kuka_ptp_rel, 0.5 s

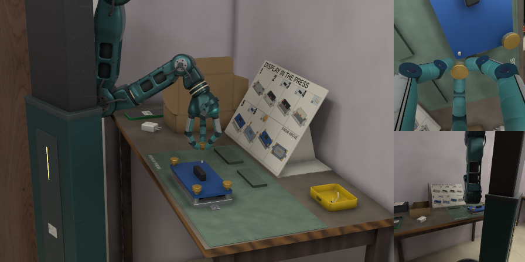R joints 46 -15 138 -17 -87 -157, 230 -201 99, 0 0 -100, -28 96 0, 19, tips 0 -18 151, 16 9 152, -16 9 151. Torso joints 723. Base. Camera -915 -1381 731, 65 68 -34, 73 -68 2

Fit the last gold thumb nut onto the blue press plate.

PTP_REL {A1 -0.40, A2 -1.88, A3 -3.81, A4 -0.97, A5 5.60, A6 1.86}
GRIP(4.4)
